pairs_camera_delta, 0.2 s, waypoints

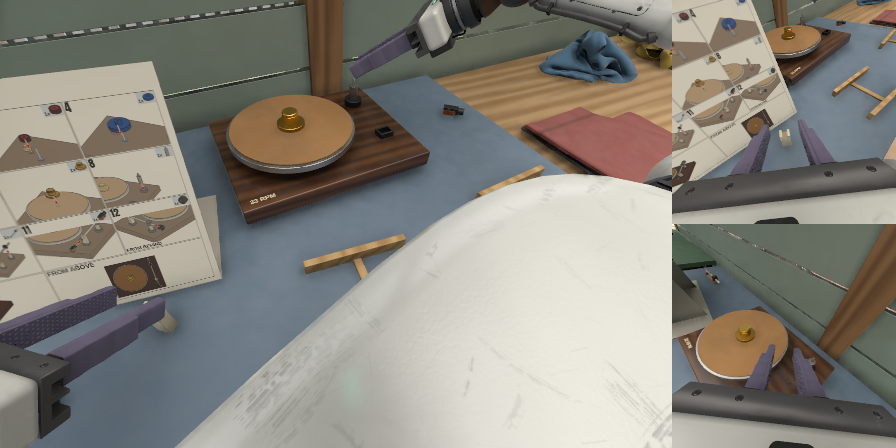R 48 -298 576, -75 14 65, 38 -71 60, 34. L -235 92 349, 17 -15 97, 97 18 -15, 52. Base. Head -45 50. Camera 422, 0 -64 -77

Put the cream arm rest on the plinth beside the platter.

R: position x=+0 y=+0 z=+0 | L: position x=+0 y=+3 z=+3 rotation rx=+0.0 ry=-0.1 rz=-0.2
